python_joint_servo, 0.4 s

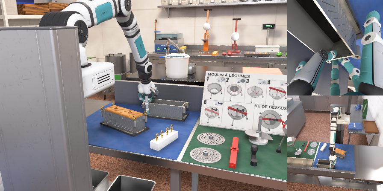R joints 1 69 75 21 14 -111, 770 15 75, 38 8 -92, -3 100 8, 0, tips 0 -5 146, 100 -33 140, 6 7 146, -5 7 146, -90 -29 145. Torso joints 926. Base. Camera -588 -529 552, 88 37 -29, 38 -92 -2
arm.servo_j([0.010, 1.198, 1.316, 0.363, 0.248, -1.930])
arm.gripper.move(0.000)
arm.move_thumb(0.000, -0.005, 0.146)
arm.move_index(0.100, -0.033, 0.140)
arm.move_middle(0.006, 0.007, 0.146)
arm.move_ring(-0.005, 0.007, 0.146)
arm.move_little(-0.090, -0.029, 0.145)
torso.move(0.926)
base.move(0.000, 0.000, 0.000)

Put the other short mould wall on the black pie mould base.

arm.servo_j([0.012, 1.200, 1.312, 0.362, 0.251, -1.931])
arm.move_thumb(0.000, -0.006, 0.146)
arm.move_index(0.100, -0.032, 0.140)
arm.move_middle(0.006, 0.008, 0.146)
arm.move_ring(-0.006, 0.008, 0.146)
